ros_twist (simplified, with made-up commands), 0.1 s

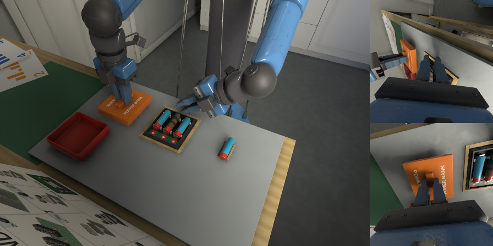R 468 -136 61, -1 0 -100, 9 100 0, 15. L 413 21 37, 4 -79 -61, 14 61 -78, 14. Base. Camera 850 210 501, -61 -26 -75, -39 92 0

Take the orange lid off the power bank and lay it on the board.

right_twist: {linear: {x: 0.004, y: -0.003, z: -0.039}, angular: {x: 0.00, y: 0.00, z: 0.00}}
right_gripper: {position: 0.000}
left_twist: {linear: {x: 0.000, y: 0.000, z: 0.000}, angular: {x: 0.00, y: 0.00, z: 0.00}}
left_gripper: {position: 0.014}
cmd_vel: {linear: {x: 0.000, y: 0.000}, angular: {z: 0.00}}
